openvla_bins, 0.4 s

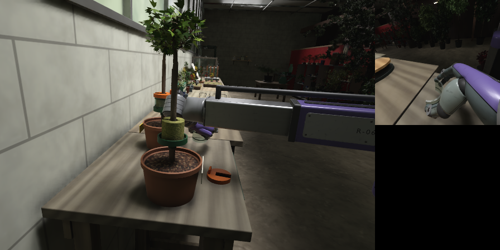R 57 24 858, -8 44 90, 100 3 7, 54, tips 15 9 123, 24 80 123, 6 77 123, -8 30 72, -16 31 62. Base. Camera 1180, 5 -96 -29

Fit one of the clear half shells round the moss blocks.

128 128 124 127 115 124 108 128 128 128 128 128 128 128 128 128 128 127 124 127 128 126 128 128 128
